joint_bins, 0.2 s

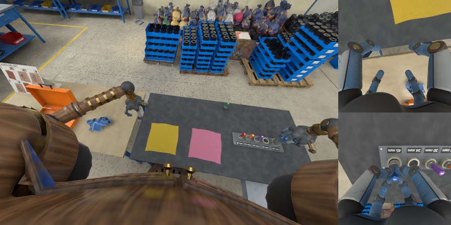R joints 93 67 -98 71 71 -73 -62, 478 -808 912, 4 1 -100, 72 69 3, 11, tips 0 -14 178, 16 0 178, 0 16 179, -15 0 179. L joints 75 62 -108 116 56 -88 82, 534 328 949, 0 1 -100, -82 -57 -1, 110, tips 0 65 179, 65 0 179, 0 -65 179, -65 0 179. Torso joints 516. Base. Camera 102 7 1744, 50 8 -86, 15 -99 0

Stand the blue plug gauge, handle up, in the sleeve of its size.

127 127 128 126 127 129 127 0 128 128 128 128 128 128 128 128 128 128 128 128 128 128 128 128 128 128 128 144 128 128 128 128 128 128 128 128 128 128 128 128 128 128 128 128
